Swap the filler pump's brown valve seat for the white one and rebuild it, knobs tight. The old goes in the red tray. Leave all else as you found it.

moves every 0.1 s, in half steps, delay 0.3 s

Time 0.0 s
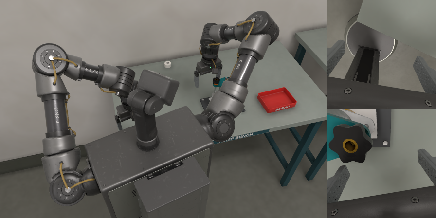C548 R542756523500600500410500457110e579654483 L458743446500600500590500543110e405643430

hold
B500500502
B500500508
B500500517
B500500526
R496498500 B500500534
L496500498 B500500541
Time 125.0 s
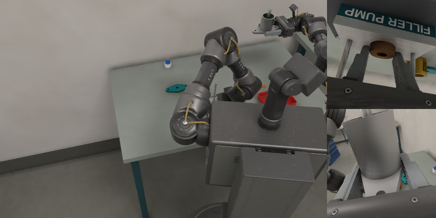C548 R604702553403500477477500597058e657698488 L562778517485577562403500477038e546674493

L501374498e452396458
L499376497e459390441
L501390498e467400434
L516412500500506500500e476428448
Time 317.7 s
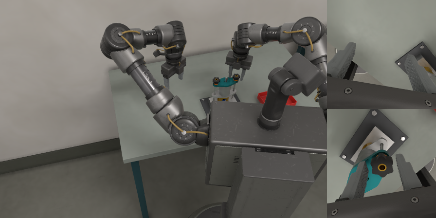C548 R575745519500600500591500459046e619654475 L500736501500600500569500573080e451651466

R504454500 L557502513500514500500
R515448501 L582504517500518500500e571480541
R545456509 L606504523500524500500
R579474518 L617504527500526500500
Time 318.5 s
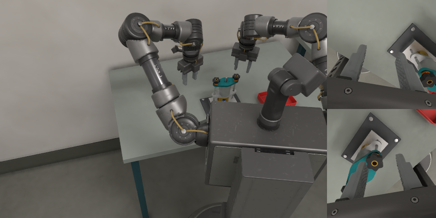C548 R582734521500600500591500458046e624648471 L522737506500600500580500560048e470647477

R615506526e582526513 L568502514501514498500
R603504524e569522508 L543500509500510500500
R575504518e544516503 L518500505
R547502510e529510502 L505500503
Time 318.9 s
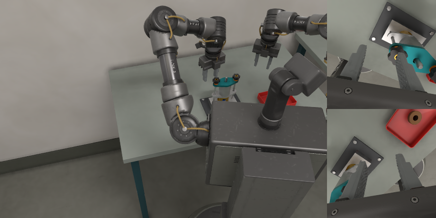C548 R611735527500600500591500458046e646650474 L547738512500600500590500543048e494647486

R519502503e512508502
L498500499
hold
R500498500
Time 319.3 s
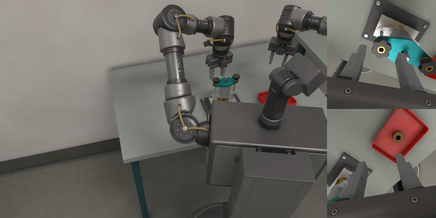C548 R624736531500600500591500458046e652652474 L551738513499600500591501541048e497647487

hold
L500506500
L498518499
L498530499
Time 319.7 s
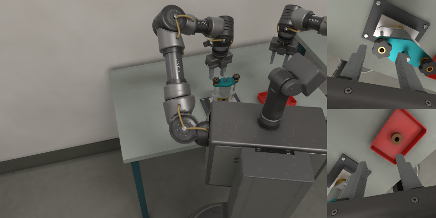C548 R625736531500600500591500458046e653653474 L550738513500600500591500541048e497647487

L500534500
L500528500
hold
L500502500501500498475
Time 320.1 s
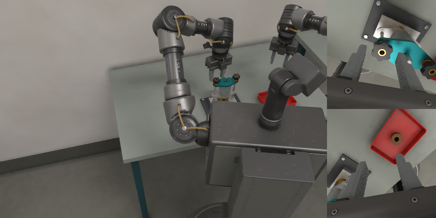C548 R625736531500600500591500458046e653653474 L550742513500600500591500541048e497650489

hold
L500500500500500500500
hold
hold
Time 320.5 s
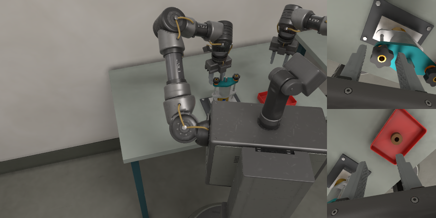C548 R625736531500600500591500458046e653653474 L550745513500600500591500541048e496651490

hold
hold
hold
L498500499500476500500
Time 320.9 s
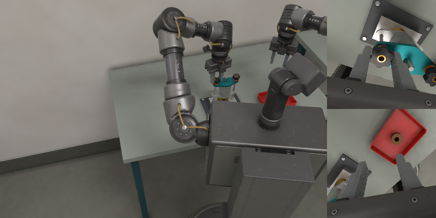C548 R625736531500600500591500458046e653653474 L550745513500600500591500541032e497651490

L498500499500432500500e497504501
L498500499500396500500
L498500499500378500500
L498500499500380500500
L498500499500378500500
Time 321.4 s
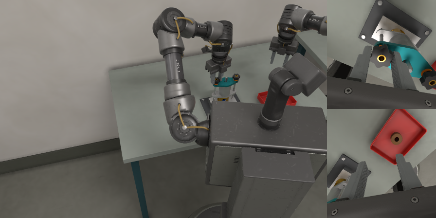C548 R625736531500600500591500458046e653653474 L550745513500600500583500556032e497652490

L498500499500380500500e496512507
L498500499500380500500
L498498499500380500500
R498500499 L498498499500382500500e496512507
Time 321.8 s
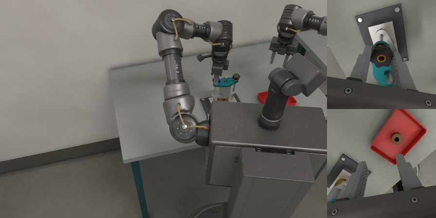C548 R625736531500600500591500458046e653653474 L550745513500600500514500599031e495655492

L498498499500382500500e501496498
L498498499500382500500e502494496
L498498499500380500500
L498498499500380500500e498496499
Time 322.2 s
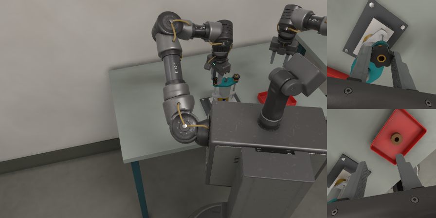C548 R625736531500600500591500458046e653653474 L550745513500600500436500577031e494658493

L498498499501382498500e500492496
L498498499501382498500
L498498499500382500500e496508503
L498498499501380498500e499494497
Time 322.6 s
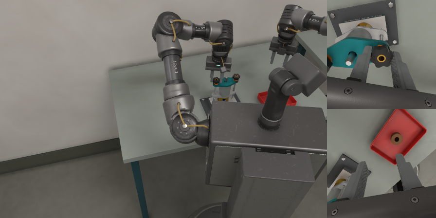C548 R625736531500600500591500458046e653653474 L550745513500600500400500506031e495657493

L498498499501378498500
L498498499501380498500e497502501
L498498499501380498500e497502501
L498498499501380498500e500492496
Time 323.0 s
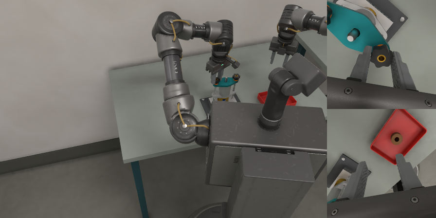C548 R625736531500600500591500458046e653653474 L550745513500600500427500431031e495657493

L498498499500382500500
L498498499500382500500e497504501
L498498499500382500500e500494496
L498498499500380500500
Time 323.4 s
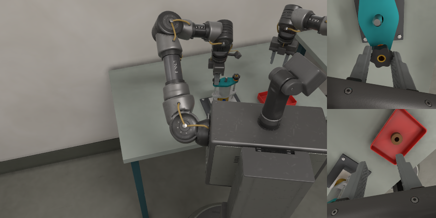C548 R625736531500600500591500458046e653653474 L551745513500600500502500400031e494657493

L498498499500406500500e498500499
L498498499500450500500
L498498499500486500500
hold
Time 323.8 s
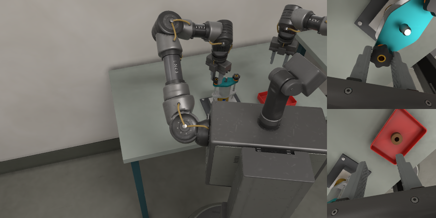C548 R625736531500600500591500458046e653653474 L551745513500600500575500433031e494657493

hold
L498498499500500500514
hold
hold
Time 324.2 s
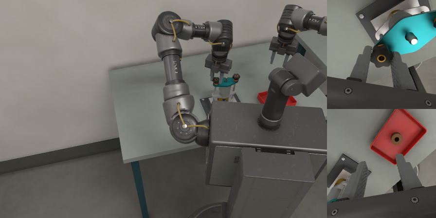C548 R625736531500600500591500458046e653653474 L551745513500600500588500452031e494657493

hold
hold
hold
L502500501500526500500
L500500500500572500500
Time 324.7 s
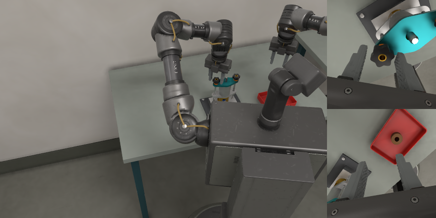C548 R625736531500600500591500458046e653653474 L550744513500600500588500452045e494657493

L500500500500608500500e507484492
L500500500502618501500
L501500498502622501500
L501500498500622500500e505482491
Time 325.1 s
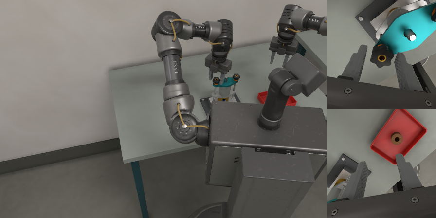C548 R625736531500600500591500458046e653653474 L550744513500600500576500434045e494657493

L500500500500622500500
L500500500500622500500
L498500499500622500500e508484489
L500500500500620500500
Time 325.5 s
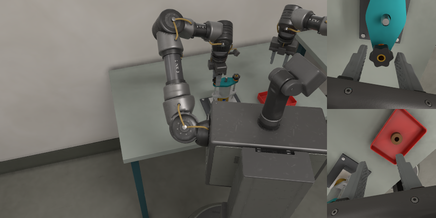C548 R625736531500600500591500458046e653653474 L550745513500600500492500400045e496652491

L500498500500622500500
L501498498500620500500e510482490
L500500500500622500500
L500500500500622500500
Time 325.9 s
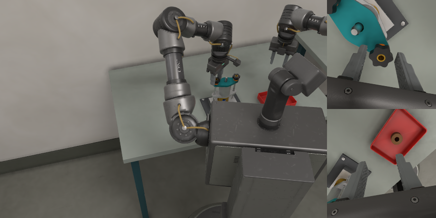C548 R625736531500600500591500458046e653653474 L550745513500600500427500432045e497650489

L500500500500622500500e501498498
L498500499500620500500
L500500500500622500500
L500500500500622500500e497502501
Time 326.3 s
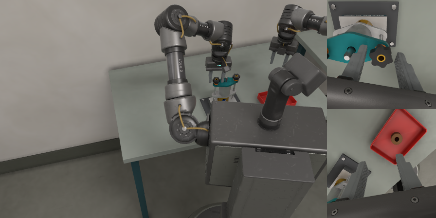C548 R625736531500600500591500458046e653653474 L550745513500600500402500520045e499647487

L501498498501622498500
L500500500501620498500
L499500502500620500500e500500500
L500500500500622500500
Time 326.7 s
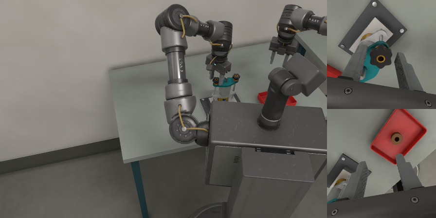C548 R625736531500600500591500458046e653653474 L550745513500600500450500587045e499647487

L501498498500622500500
L501498498500622500500e499502502
L500498500502620501500
L499502502500622500500
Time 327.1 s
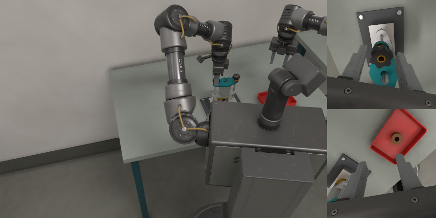C548 R625736531500600500591500458046e653653474 L550745513500600500522500598045e499647487

L500500500500596500500
L501500498500552500500
L501500498500516500477
L500500500
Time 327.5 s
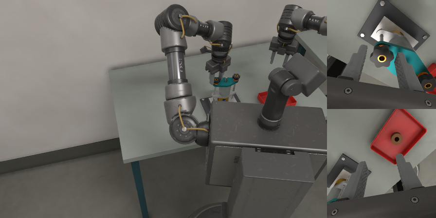C548 R625736531500600500591500458046e653653474 L550745513500600500587500549045e500646486

hold
hold
L497500501500474500500
L497500501500430500500
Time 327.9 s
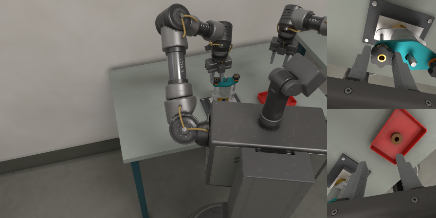C548 R625736531500600500591500458046e653653474 L551745513500600500596500527032e500645486

L497500501500392500500
L497500501500380500500e493512510
L497500501500376500500
L497500501500378500500
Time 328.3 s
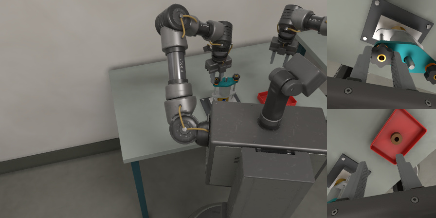C548 R625736531500600500591500458046e653653474 L551745513500600500584500554031e499647487

L497500501500376500500
L498500499500378500500
L498500499500378500500e493514508
L498500499500378500500
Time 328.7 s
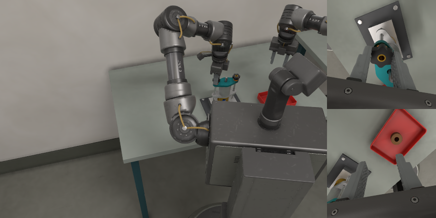C548 R625736531500600500591500458046e653653474 L551745513500600500515500599031e497650489

L498500499500378500500
L498498499500376500500
L498498499500376500500e493514508
L498498499500378500500
